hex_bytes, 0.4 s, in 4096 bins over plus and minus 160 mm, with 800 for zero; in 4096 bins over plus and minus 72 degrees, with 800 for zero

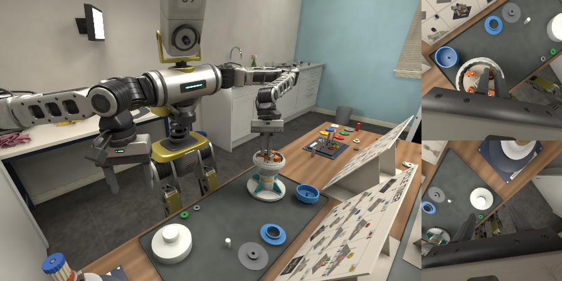R -195 303 384, 0 100 0, -99 0 -14, 70. L 191 380 654, -5 91 -41, -99 0 13, 12. Base. Camera 578, -1 44 90, 100 3 0

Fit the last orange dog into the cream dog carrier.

8008008008008008005DD7BC7FC896800800800FEF800800800
